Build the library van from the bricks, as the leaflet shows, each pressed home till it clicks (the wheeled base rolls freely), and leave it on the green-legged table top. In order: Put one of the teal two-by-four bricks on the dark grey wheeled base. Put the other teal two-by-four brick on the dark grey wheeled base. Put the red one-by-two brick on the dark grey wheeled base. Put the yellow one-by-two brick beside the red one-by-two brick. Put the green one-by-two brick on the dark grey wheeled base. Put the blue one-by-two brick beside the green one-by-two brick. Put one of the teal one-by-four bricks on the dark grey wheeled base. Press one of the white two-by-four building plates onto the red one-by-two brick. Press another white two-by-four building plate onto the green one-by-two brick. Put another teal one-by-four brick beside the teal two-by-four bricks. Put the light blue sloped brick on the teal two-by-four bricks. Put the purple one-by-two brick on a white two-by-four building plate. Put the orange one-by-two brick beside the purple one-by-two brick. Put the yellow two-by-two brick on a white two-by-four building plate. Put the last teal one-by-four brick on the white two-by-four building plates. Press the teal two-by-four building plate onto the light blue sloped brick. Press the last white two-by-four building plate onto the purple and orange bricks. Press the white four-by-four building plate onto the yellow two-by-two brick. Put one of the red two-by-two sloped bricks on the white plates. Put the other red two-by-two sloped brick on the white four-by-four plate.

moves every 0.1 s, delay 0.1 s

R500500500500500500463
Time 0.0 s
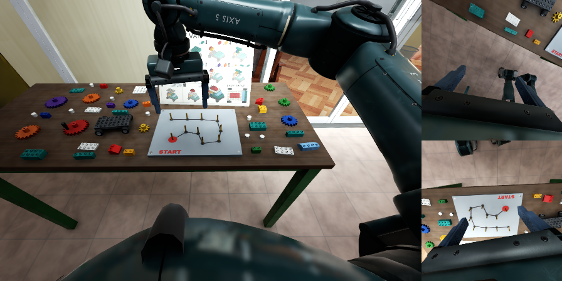C547 R480568340500600500402500479110e552522323 L379549306500600500598500521110e377496231 E489547

R505500503500504500500 L501492497504500501500
R513501507500511500500 L503478492511500502500
R518501509500516500500 L505468489516500503500
R518501509500518500500 L505466488518500504500
R517502510500519500500 L505467488517500504500
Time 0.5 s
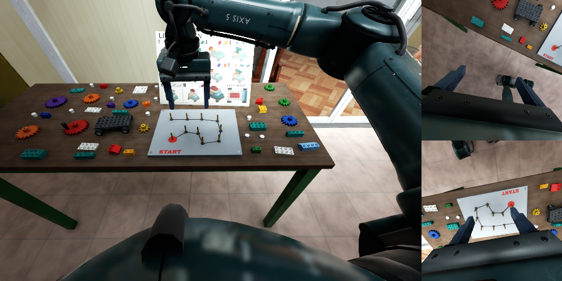C547 R486568344500600500400500500073e558523323 L381537302496598522598500521110e374501218 E489547

R517502510500519500500 L505467488517500504500
R518501509500518500500 L505466489517500503500
R518501509500518500500 L504466489516500503500
R517501510500519500500 L504470490514500503500
R517501510500519500500 L503477492511500503500
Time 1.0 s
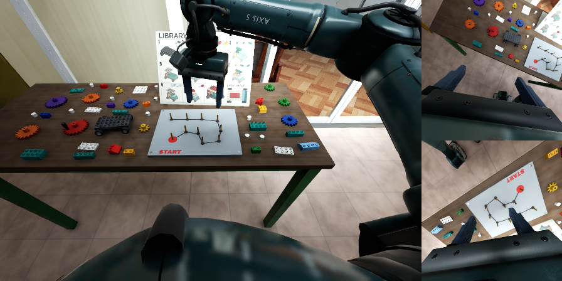C547 R495569349500600500406500535073e565523322 L384519296490586550598500520110e371511207 E489547

R517501509500519500500 L502486495507500502500
R517501509500518500500
R517501510500518500500 L500499500
R518501510500519499500
R518501509500519499500
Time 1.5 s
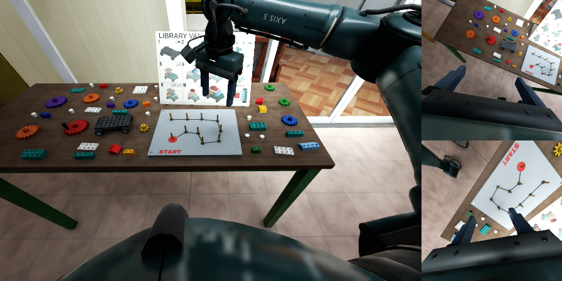C547 R505569355500600500424500565073e572524321 L384515295488582555598500520110e371513206 E489547

R517501509500518500500
R517502510500518500500
R517502510500519500500
R517501509500519500500
R517501509500518500500
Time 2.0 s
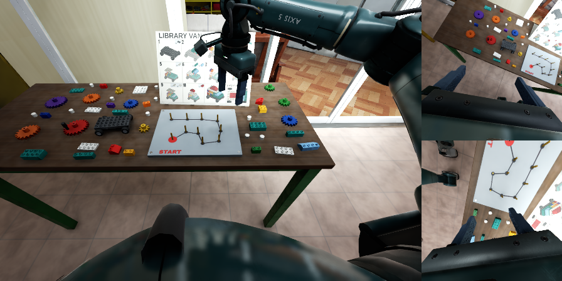C547 R514570360500600500452500588073e577524320 L384515295488582555598500520110e371513206 E489547

R518501509500518500500
R517502510500519500500e509497496
R517502510500519500500
R517501509500518500500
R517501509500518500500
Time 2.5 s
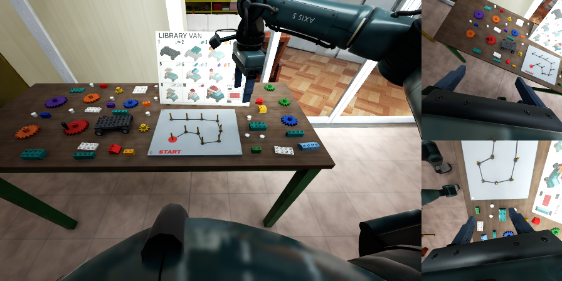C547 R524571365500600499485501599073e582524318 L384515295488582555598500520110e371513206 E489547

R517501509500519500500
R517501509500519500500
R517502510501518500500
R517503510501518499500
R517505509500519500500
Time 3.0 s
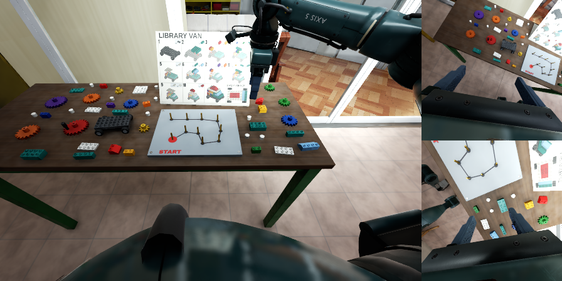C547 R533572371500600500521500598073e585524317 L384515295488582555598500520110e371513206 E489547

R516507508500519500500
R516508508500518500500
R515510508500518500500
R513512508500518500500
R512514507500519500500
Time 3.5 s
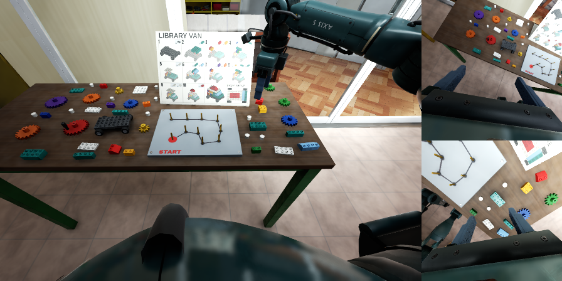C547 R541577375500600500553500585073e588527316 L384515295488582555598500520110e371513206 E489547

R510516506500519500500
R508517504500518500500
R506517504500518500500
R505518503500519500500
R503520502500519500500
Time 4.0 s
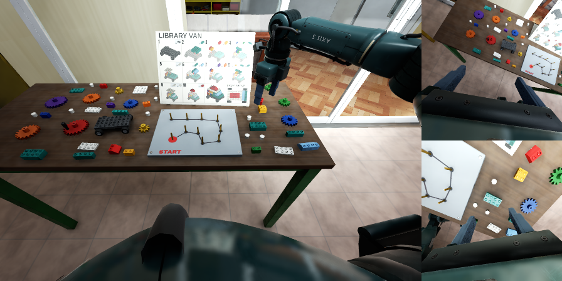C547 R545586377500600500580500561073e589531316 L384515295488582555598500520110e371513206 E489547

R502520501500518500500
R502520500500518500500
R501519500500519500500
R500519500500519500500
R499519501500518500500
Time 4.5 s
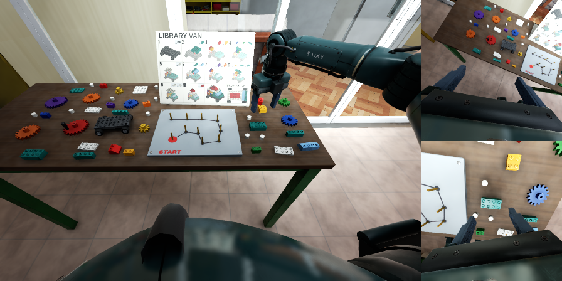C547 R546597378500600500596500529073e589535316 L384515295488582555598500520110e371513206 E489547

R500520500500518500500
R500519500501516500500e499503502
R500518500501513500500e498503502
R499514500500508500500
R500509500
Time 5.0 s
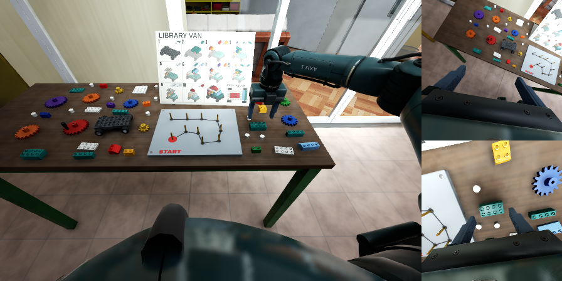C547 R546606378500600500600500503073e588538317 L384515295488582555598500520110e371512206 E489547

R500503500500501500500
R500500500
hold
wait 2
R500511499
R499522498500499500500
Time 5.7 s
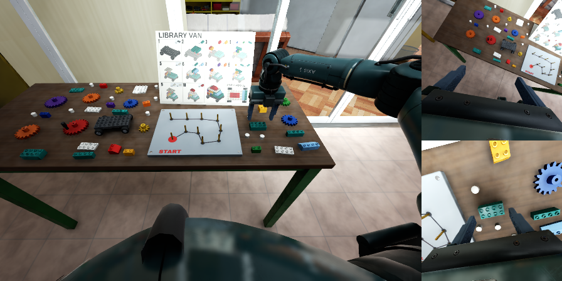C547 R546607378500600500600500502073e588539317 L384515295488582555598500520110e371512206 E489547

R499524498
R500518500
R500511500
R500506500
R500503500
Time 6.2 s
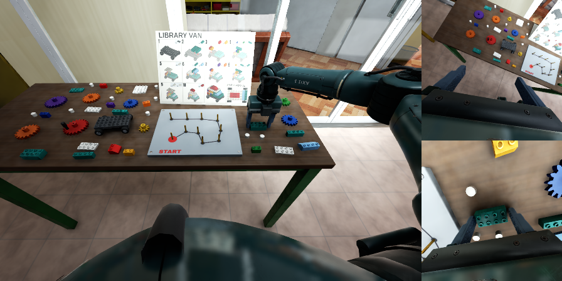C547 R546617377500600500600500503073e587543317 L384515295488582555598500520110e371512206 E489547

hold
hold
R500500500500500500479
hold
hold
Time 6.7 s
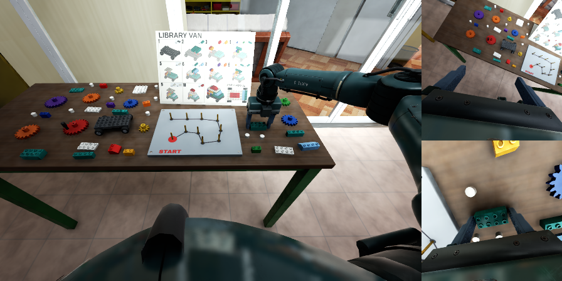C547 R546617377500600500600500503067e587543317 L384515295488582555598500520110e371512206 E489547

hold
hold
hold
R500490500
R500479500500499500500
R500467500500494500500
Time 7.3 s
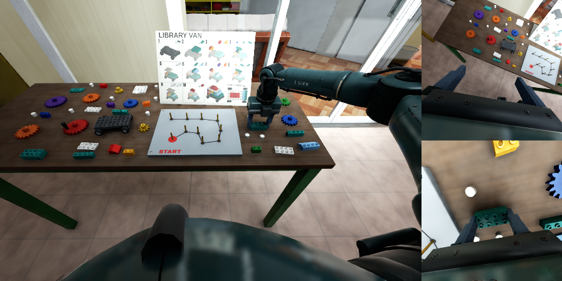C547 R546615377500600500600500503063e588541317 L384515295488582555598500520110e371512206 E489547

R500460500500489500500
R500453500500485500500
R499451499499483500500
R500450496499482500500
R500451491500482500500
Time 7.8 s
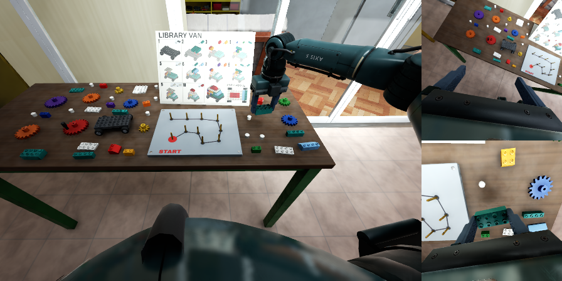C547 R546591377500600500596500527063e590531316 L384515295488582555598500520110e371512206 E489547

R501457480500482500500
R501464470500482500500
R502476460500482500500
R502487453499482500500e527494480
R503496450499482500500
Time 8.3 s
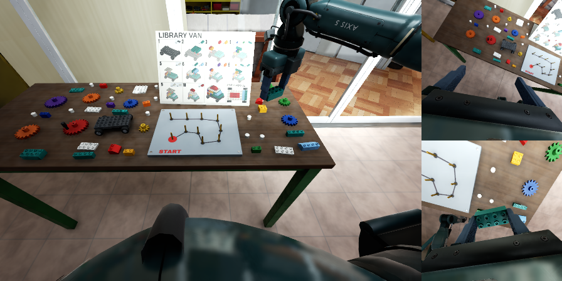C547 R546572362500600501581500559063e601525308 L384515295488582555598500520110e371512206 E489547

R502500450499482500500
R502502449499482500500
R502502449499482500500
R502502449500482500500
R502502449500482500500
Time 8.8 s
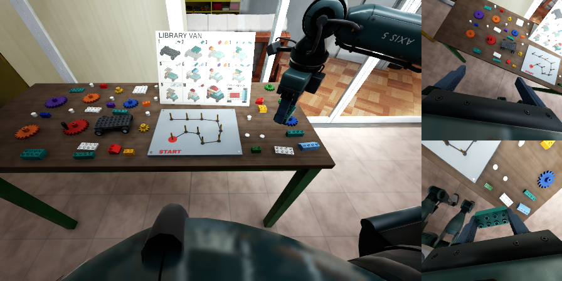C547 R548572334500600501556500583063e614527296 L384515295488582555598500520110e371513206 E489547

R502502452499483500500e515500480
R501502457499485500500
R500501467499490500500
R501501477499494500500
R501501488499497500500
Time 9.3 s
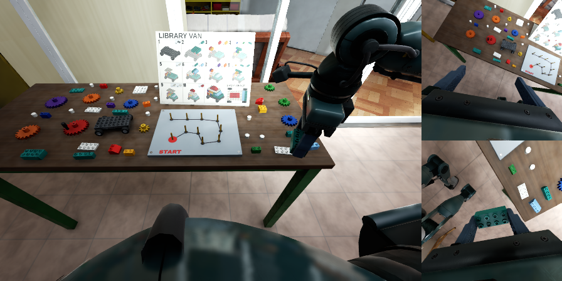C547 R549572312500600501533499594063e620528288 L384515295488582555598500520110e371513206 E489547

hold
R499500499
R499500500
L500501500
R500505501e500505500 L500505500e499506501
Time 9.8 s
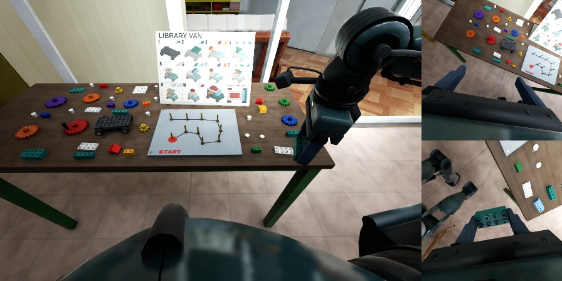C547 R549572310500600500531500595063e620528288 L384515295488582555598500520110e371513206 E489547

R500513500e500512500 L500512500e499514501
R500520500e500519500 L500520500e499520500
R500524500e501521499 L500525500e498525500
R500523500e500520499 L500523500e499523500
R500522500e500521500 L500522500e500522500
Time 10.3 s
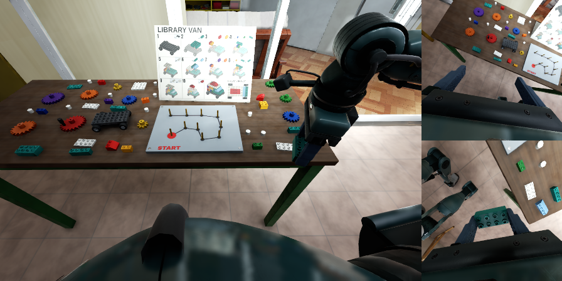C547 R549574310500600500531500595063e620530288 L384517295488582555598500520110e370516206 E489547

R500521500e500522500 L500520500e500521500
R500520500e500521500 L500520500e500521500
R500517500e500520500 L500518500e501518499
R500511500e500517500 L500512499e502512499
hold
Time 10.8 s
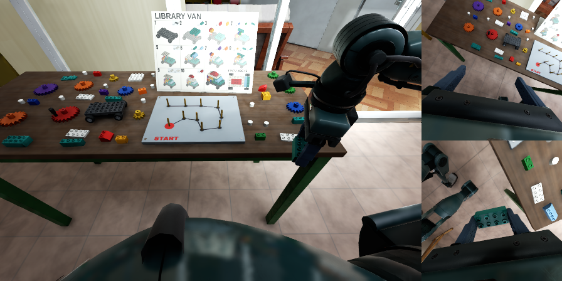C547 R549573310500600500531500595063e620529288 L384516295488582555598500520110e371515206 E489547

L500500500
hold
hold
R500501500
hold
B504503503
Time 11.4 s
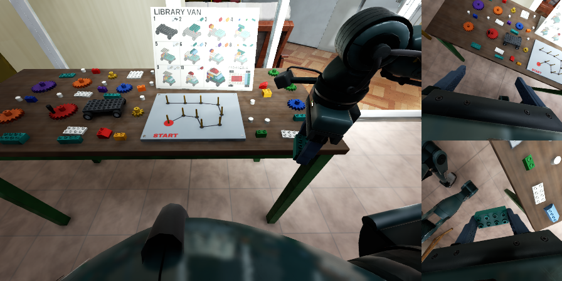C547 R549572310500600500531500595063e620528288 L384515295488583555598500520110e371513206 E489547

B509507506
B514512510
B519516513
B523519516
B528523519
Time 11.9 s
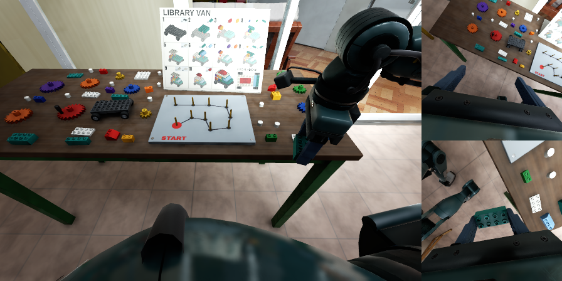C547 R549572310500600500531500595063e618528290 L384515295488582555598500520110e369513207 E489547

B532526522
B535529525
B538532527
B540535528
B543536530
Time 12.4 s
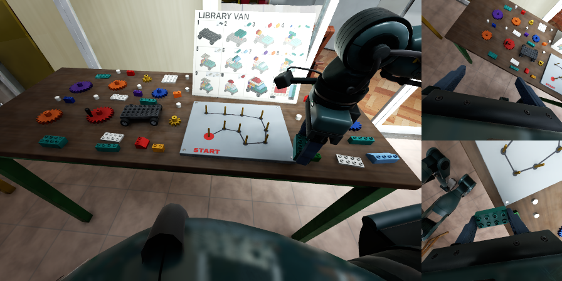C547 R549573310500600500531500595063e617528291 L384515295488582555598500520110e368513207 E489547

B544538532
B546539533
B546539532
B546539532
B546539532
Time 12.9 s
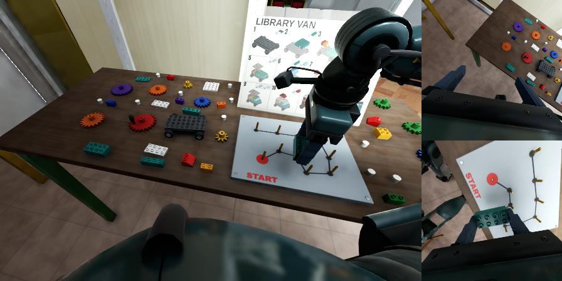C547 R549573310500600500531500595063e617528291 L384516295488582555598500520110e368513206 E489547

B545538532
B543537531
B541535529
B539533527
B536530525
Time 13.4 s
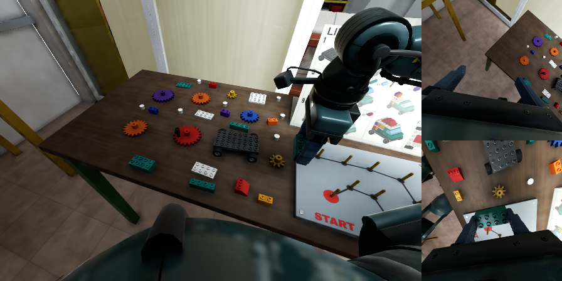C547 R549572310500600500531500595063e617528291 L384516295488582555598500520110e369513207 E489547

B532527523
B528524520
B524520517
B520516514
B515512511
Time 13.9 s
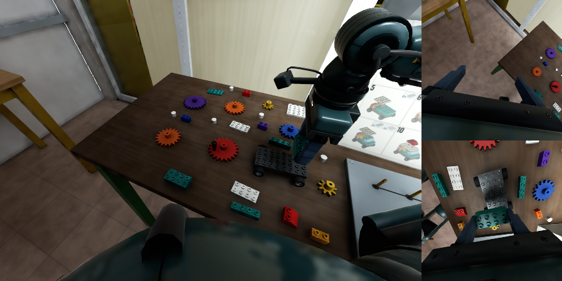C547 R549572310500600500531500595063e619528289 L384516295488583555598500520110e370513206 E489547

B510508507
B505504504
hold
hold
hold
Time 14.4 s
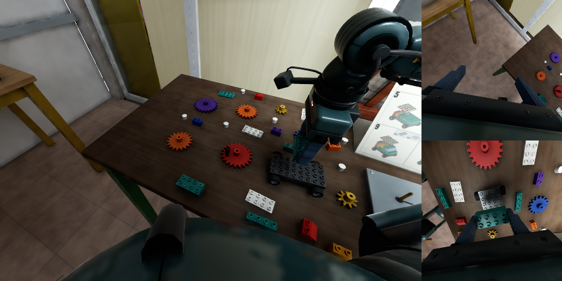C547 R549573310500600500531500595063e620528288 L384515295488582555598500520110e371513206 E489547

hold
hold
E491499
E471497
E452495
E448494
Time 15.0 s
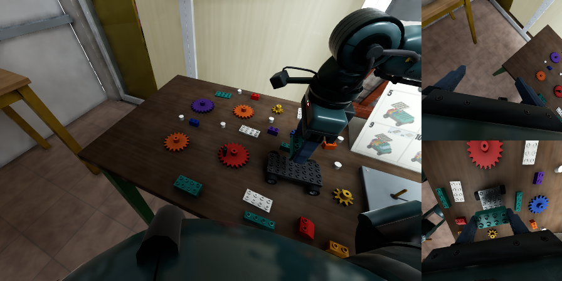C547 R544573313500600500525500597063e616528295 L380516287485582554596500527110e372514198 E485547

E463496
hold
hold
hold
hold
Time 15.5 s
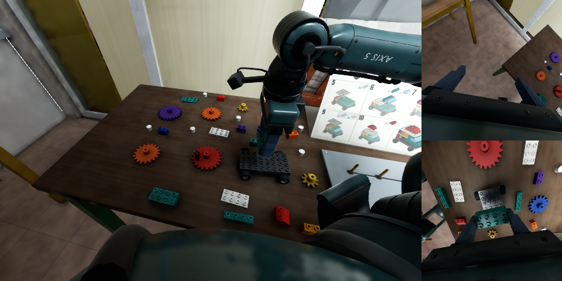C546 R530573319500600500510500600063e604529313 L373516267476582551591500542110e379514178 E476546

hold
hold
R500508501
R499517502
R499523501
R500523501
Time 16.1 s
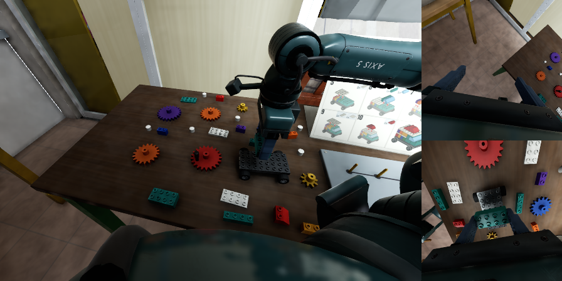C546 R530579319500600500510500600063e604531313 L373516267476582551591500542110e379514178 E476546

R501519500
R500514500
R499509500
R500505500
R500502500
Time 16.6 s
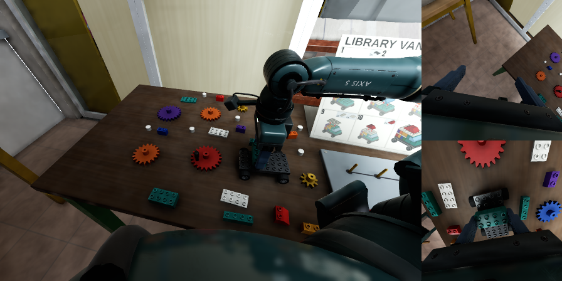C546 R530586319500600500510500600063e605533313 L373516267476582551591500542110e379514178 E476546

hold
hold
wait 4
R501503500
R502506501500500501500
R502506501
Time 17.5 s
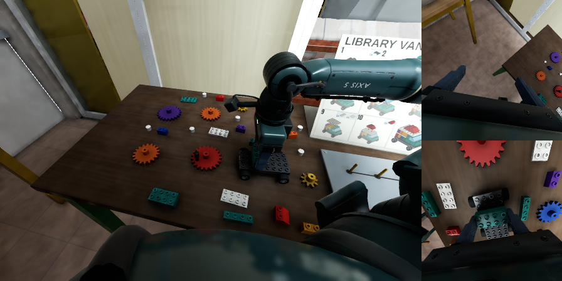C546 R530588319500600500510500600063e605534312 L373516267476582551591500542110e379514178 E476546

R500505500
R500503499
R500502498
hold
R500503499
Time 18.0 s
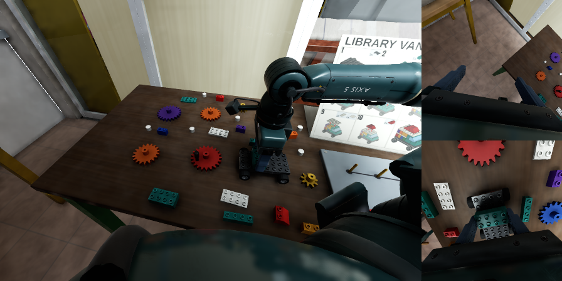C546 R530589319499600500510500600063e606534312 L373516267476582551591500542110e379514178 E476546

R500510500
R500518500
R501517500
R502515500
R502508500
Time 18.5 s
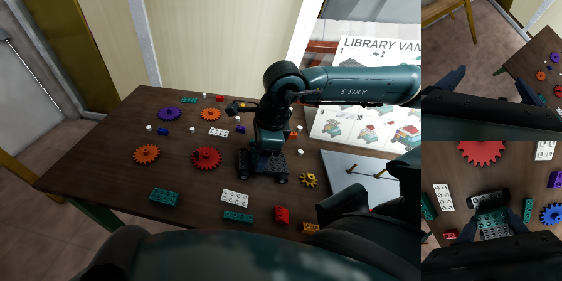C546 R530590320499600500510500600063e606535312 L373516267476582552591500542110e379514178 E476546

R502502500
R501500500
hold
hold
hold
